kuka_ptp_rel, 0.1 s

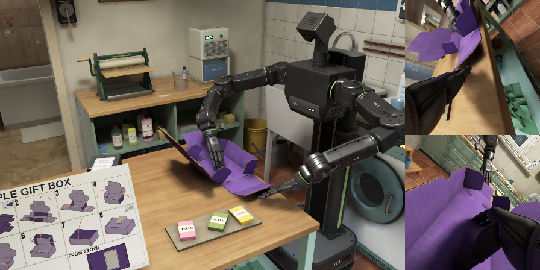R joints 80 29 -96 74 112 -48 -49, 566 -43 13, 1 2 -100, 13 99 2, 81, tips 13 -6 103, 18 89 104, 3 90 105, -10 90 103, -24 88 86. L joints 84 72 -105 93 107 -33 -57, 532 351 4, 24 15 -96, -49 87 1, 25, tips 47 -87 63, 23 -120 82, 4 -129 86, -15 -122 82, -34 -104 70. Torso joints 665. Base. Camera 1286 1137 765, -44 -80 -41, -87 49 -3

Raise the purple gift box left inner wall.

L: PTP_REL {A1 -0.41, A2 -0.30, A3 0.07, A4 0.29, A5 0.01, A6 0.61, A7 0.48}
L: GRIP(24.6)
